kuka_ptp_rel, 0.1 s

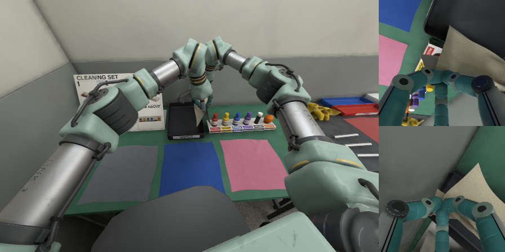R joints 97 32 -84 57 -127 88 16, 742 -290 172, 48 4 -88, -85 28 -45, 0, tips 0 -9 144, 4 5 142, -6 4 142. L joints 96 -18 -74 51 -129 104 80, 540 -231 171, 13 -28 -95, 72 69 -10, 0, tips 0 7 145, 7 -1 144, -8 -6 145. Torso joints 266. Base. Head -17 43. Camera 106 -27 506, 70 -22 -69, -30 -96 0

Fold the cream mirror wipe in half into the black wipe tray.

R: PTP_REL {A1 -0.29, A2 0.71, A3 0.19, A4 0.62, A5 -0.06, A6 -0.24, A7 0.67}
R: GRIP(15.8)
L: PTP_REL {A1 -0.28, A2 -0.41, A3 -0.17, A4 0.01, A5 -0.12, A6 -0.30, A7 0.03}
L: GRIP(0.1)
